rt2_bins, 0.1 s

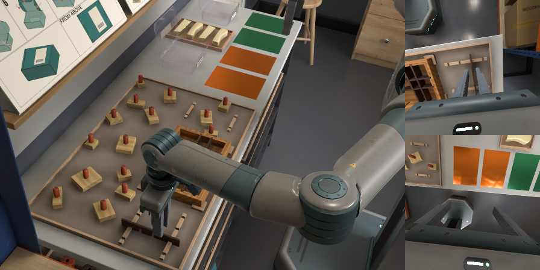R 482 -201 261, 0 0 -100, 0 -100 0, 128. L 546 608 60, 0 0 -100, -6 100 0, 22. Base. Camera 251 1202 953, 25 -70 -66, -91 -40 8

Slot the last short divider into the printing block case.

0 128 128 128 128 128 128 0 128 128 123 128 128 128 211 128 128 128
